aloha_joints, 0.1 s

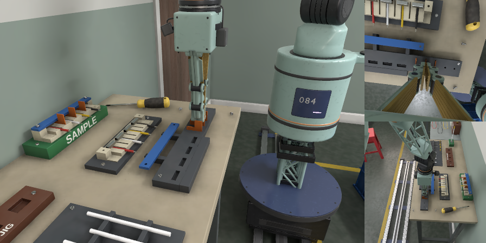R joints 31 34 119 0 27 -120, 586 -341 52, 0 0 -100, -100 2 0, 1. Torso joints 66. Base. Camera 1170 -202 336, -85 -27 -46, -29 96 -2
[0.549, 0.589, 2.081, -0.004, 0.471, -2.098, 0.01, 0.066, 0.000, 0.000, 0.000]

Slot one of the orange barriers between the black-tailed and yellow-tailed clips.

[0.559, 0.564, 2.048, -0.003, 0.529, -2.108, 0.00, 0.066, 0.000, 0.000, 0.000]
